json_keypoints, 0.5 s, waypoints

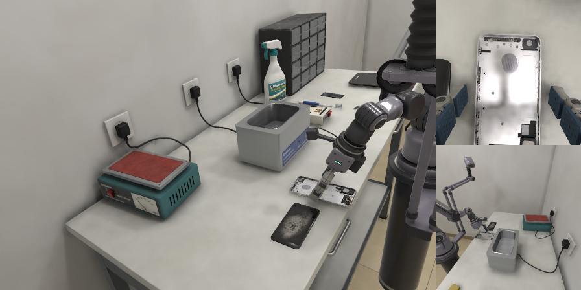R 202 207 18, 42 2 -91, 5 -100 0, 92. Camera -37 858 536, 58 -66 -48, -79 -60 -13
{"arm": {"points": [150.9, 204.6, 126.7, 198.7, 263.3, 18.1, 204.5, 151.7, 17.8]}}

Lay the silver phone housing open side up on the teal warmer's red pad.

{"arm": {"points": [150.1, 205.2, 124.4, 198.9, 243.6, 15.7, 202.5, 171.9, 15.7]}}
